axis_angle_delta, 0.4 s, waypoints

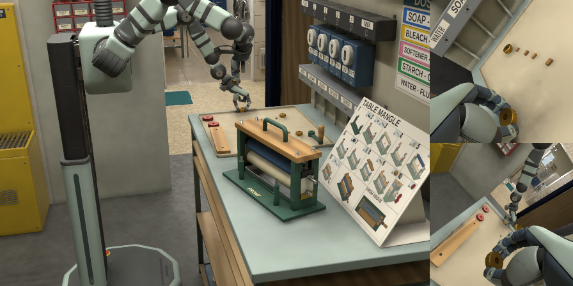R 487 -214 1146, 0 0 -100, 8 100 0, 19, tips 13 23 104, 20 56 105, 5 54 105, -8 36 47. L 595 243 887, 1 0 -100, -100 -1 -1, 18, tips 13 -23 104, 20 -55 105, 5 -54 105, -8 -34 52. Base. Camera 167 -1890 1605, 13 92 -38, 99 -15 -3

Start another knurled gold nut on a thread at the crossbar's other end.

right position: 0.0 0.0 0.0; gripper: 0.4; thumb: 0.1 1.9 -0.6; index: -0.1 -0.9 -0.3; middle: 0.0 -1.0 -0.4; ring: 0.0 0.0 0.0
left position: -1.0 0.7 7.6; rotation: 0.01 -0.02 1.00 1.5; gripper: 0.4; thumb: 0.1 -1.4 -0.4; index: -0.2 0.8 -0.2; middle: -0.1 0.7 -0.2; ring: 0.0 0.0 -0.3
base: 0.0 0.0 0.0
